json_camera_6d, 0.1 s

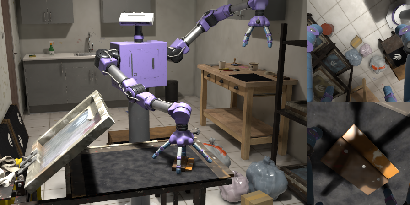R 146 311 1897, 1 97 25, -21 25 -95, 195, tips 0 -109 179, 146 0 157, 0 110 179, -146 0 157. L 675 -381 2352, 1 97 25, -90 11 -42, 195, tips 0 110 179, 110 0 179, 0 -110 179, -110 0 179. Camera 795, -1 -97 -25
{"right": {"position": [0.146, 0.311, 1.897], "rotation": [0.977, 0.046, -0.206, -0.211, 0.247, -0.946], "gripper": 0.195, "thumb": [0.000, -0.109, 0.179], "index": [0.146, 0.000, 0.157], "middle": [0.000, 0.110, 0.179], "ring": [-0.146, 0.000, 0.157]}, "left": {"position": [0.675, -0.381, 2.352], "rotation": [0.436, 0.220, -0.873, -0.900, 0.114, -0.421], "gripper": 0.195, "thumb": [0.000, 0.110, 0.179], "index": [0.110, 0.000, 0.179], "middle": [0.000, -0.110, 0.179], "ring": [-0.110, 0.000, 0.179]}}

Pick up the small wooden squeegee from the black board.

{"right": {"position": [0.146, 0.313, 1.897], "rotation": [0.977, 0.044, -0.207, -0.211, 0.245, -0.946], "gripper": 0.195, "thumb": [0.000, -0.110, 0.179], "index": [0.146, 0.000, 0.157], "middle": [0.000, 0.109, 0.179], "ring": [-0.146, 0.000, 0.157]}, "left": {"position": [0.675, -0.381, 2.352], "rotation": [0.436, 0.220, -0.873, -0.900, 0.113, -0.421], "gripper": 0.195, "thumb": [0.000, 0.110, 0.179], "index": [0.110, 0.000, 0.179], "middle": [0.000, -0.110, 0.179], "ring": [-0.110, 0.000, 0.179]}}
